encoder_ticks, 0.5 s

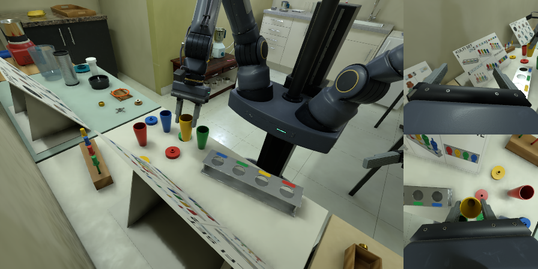R joints -5 25 2 115 -36 26 12, 477 -156 953, 34 13 -93, 38 -93 1, 46. L joints 51 16 -2 120 83 76 8, 435 340 1078, 82 -57 -7, -56 -75 -35, 110. Torso joints 533. Base. Camera 830 218 1329, -58 -50 -64, -68 73 5
1987,2331,2071,3358,1640,2339,2185,46,2623,2230,2028,3408,2997,2909,2142,110,533,0,0,2048

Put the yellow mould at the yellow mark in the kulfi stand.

1878,2405,2164,3328,1614,2373,2207,36,2623,2230,2028,3408,2996,2909,2142,110,532,0,0,2048
